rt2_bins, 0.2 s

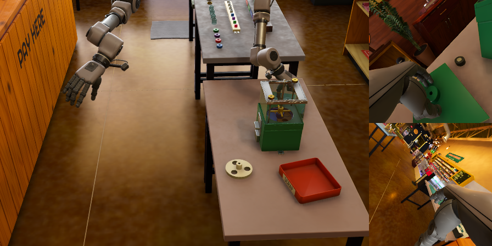R 685 -275 284, 31 -29 -90, 92 -15 37, 96, tips 15 -12 123, 26 105 124, 5 106 125, -16 106 122, -40 102 103. L 141 441 41, -1 1 -100, 0 -100 -1, 54, tips 15 -12 124, 24 -81 125, 5 -82 125, -11 -40 65, -27 -38 58. Base. Camera 1967 384 1179, -79 -18 -58, -22 98 -1

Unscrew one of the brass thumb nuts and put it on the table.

0 128 128 128 128 128 128 0 128 128 128 128 128 128 128 128 128 128 128 128 128 128 128 128 128 143 128 128 123 110 128 128 128 128 128 128 128 128 128 128 129 129 128 128 129 128 128 128
